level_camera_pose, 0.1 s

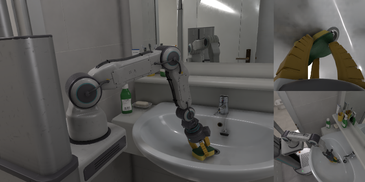R 289 569 908, 41 89 20, 72 -45 53, 47. Camera 1308, -2 27 96, 100 6 0
R572642477541589520572455553047

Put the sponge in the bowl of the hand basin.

R572642477541589520572455553043
